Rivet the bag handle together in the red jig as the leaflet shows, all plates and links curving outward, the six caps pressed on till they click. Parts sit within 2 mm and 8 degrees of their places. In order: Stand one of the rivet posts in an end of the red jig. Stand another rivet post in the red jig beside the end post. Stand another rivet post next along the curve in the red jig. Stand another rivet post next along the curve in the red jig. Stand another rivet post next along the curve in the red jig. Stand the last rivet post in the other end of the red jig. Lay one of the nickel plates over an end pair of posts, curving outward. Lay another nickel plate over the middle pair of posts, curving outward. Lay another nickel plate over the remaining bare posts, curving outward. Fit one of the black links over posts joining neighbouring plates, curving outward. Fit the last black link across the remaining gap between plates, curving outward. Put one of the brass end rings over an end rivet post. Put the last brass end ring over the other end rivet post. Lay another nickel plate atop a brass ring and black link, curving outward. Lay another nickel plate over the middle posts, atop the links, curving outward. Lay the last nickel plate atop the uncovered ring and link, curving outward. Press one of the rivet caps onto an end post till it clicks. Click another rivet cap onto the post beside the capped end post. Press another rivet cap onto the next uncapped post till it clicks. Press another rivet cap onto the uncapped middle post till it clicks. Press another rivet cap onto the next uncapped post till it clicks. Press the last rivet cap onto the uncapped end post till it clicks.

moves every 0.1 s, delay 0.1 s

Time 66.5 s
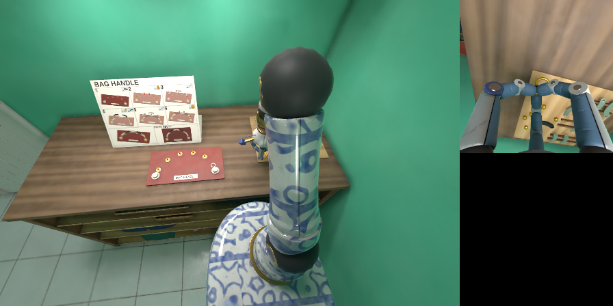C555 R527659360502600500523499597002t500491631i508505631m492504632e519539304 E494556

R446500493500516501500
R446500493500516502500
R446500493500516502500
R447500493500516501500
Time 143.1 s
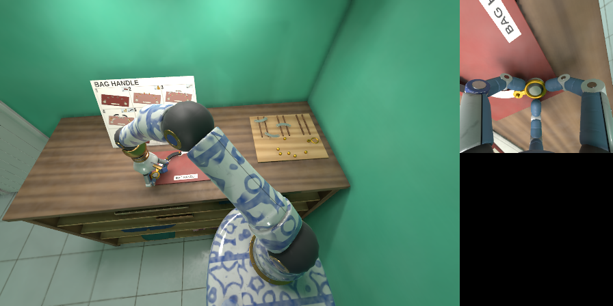C555 R421672341500600500417500444039t500471632i524512632m476513632e480564310 E494556

Rt500500501
R500498500
R500492500
R502484500i497499500m502499500
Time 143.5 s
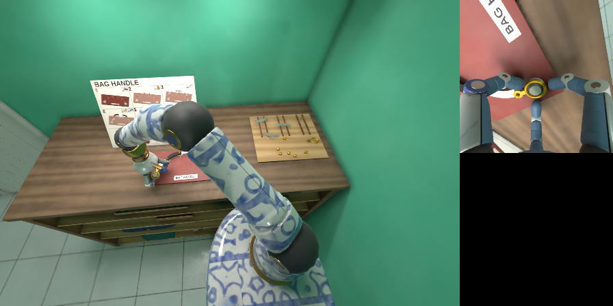C555 R421672341500600500417500444043t500470633i525515633m474515632e481564310 E494556

R507476502t500506500i493496500m507496500
R515474504t500511500i489494500m510494500
R528479507t500512500i491494500m510494500
R540487511500501500500t500509500i495497500m504498500
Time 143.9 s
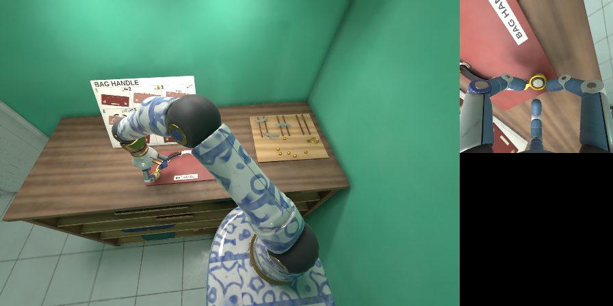C555 R426662342500600500417500444028t500478633i518511633m481511633e488556308 E494556

R548493513500503500500t500501500i497498500m504498500
R552497514500504499500t500501500m502499500
R553499514500506499500t500499499i497498499m503498499
R554500515500508499500t500503498i494497497m506497497
